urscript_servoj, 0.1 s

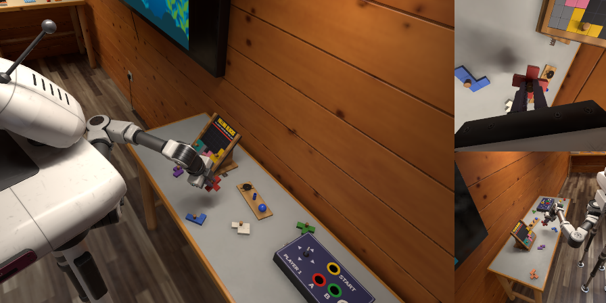R joints -64 92 81 142 110 81 -4, 647 -66 127, 50 -12 -86, 85 27 46, 12. Torso joints 570. Base. Camera 38 -605 1006, 59 46 -66, 66 -74 8
servoj([-1.1121, 1.6035, 1.4131, 2.4767, 1.9176, 1.4107, -0.0675])
rq_move(226)
set_torso([0.570])
set_base([0.000, 0.000, 0.0000])

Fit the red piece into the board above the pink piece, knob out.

servoj([-1.2745, 1.5644, 1.4161, 2.4517, 1.9802, 1.3038, 0.1119])
rq_move(254)
